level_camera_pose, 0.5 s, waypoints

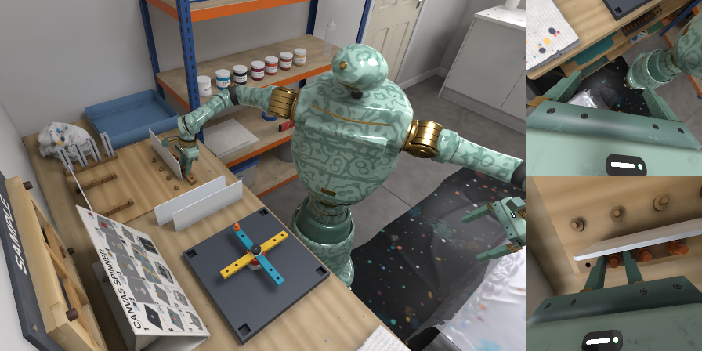R -284 890 974, -16 98 -11, -62 -1 79, 32. L 585 660 493, -56 83 9, 14 -1 99, 110. Base. Camera 934, 3 68 73, 100 -4 0
R429723494484598489438499579032 L646665373444583509514499599110 B500500500

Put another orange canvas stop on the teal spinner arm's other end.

R429720493484598489438499579015
